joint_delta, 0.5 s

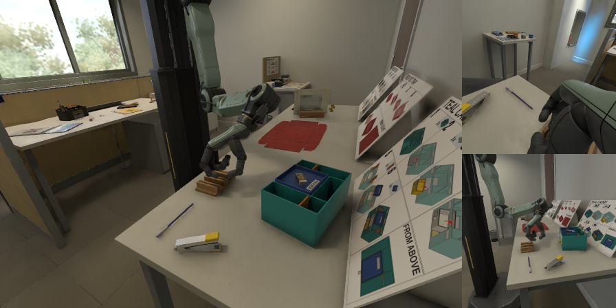R joints 16 4 99 -46 -104 125, 449 -280 843, 28 -36 -89, -80 -61 0, 10, tips 22 35 129, 23 77 130, 8 52 90, -13 49 79. Torso joints 686. Base. Camera 832 -624 1154, -64 64 -41, 73 68 -7

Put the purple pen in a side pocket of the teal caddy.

R575563382513420628499t500500500i500500500m500500500r500500499 B500500500
